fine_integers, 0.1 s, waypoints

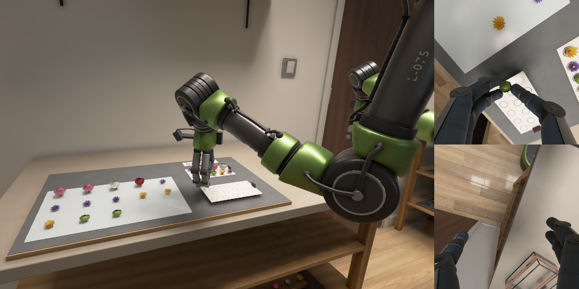R 559 -247 123, -1 0 -100, -42 91 0, 123, tips 0 -71 145, 12 70 146, -12 70 146. L 443 413 62, 0 0 -100, 81 -58 0, 11, tips 0 15 145, 12 -15 147, -12 -12 146. Base. Camera -140 607 337, 90 -35 -28, -35 -94 4
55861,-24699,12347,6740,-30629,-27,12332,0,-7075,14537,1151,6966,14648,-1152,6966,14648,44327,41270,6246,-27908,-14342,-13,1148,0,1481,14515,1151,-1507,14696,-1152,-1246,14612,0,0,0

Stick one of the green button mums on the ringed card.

55839,-24710,12355,6602,-30696,-49,12418,0,-7102,14528,1152,7042,14670,-1151,7042,14670,45404,36605,6170,-28219,-13899,16,0,0,1290,14440,1151,-1250,14640,-1152,-1204,14641,12,58,-7
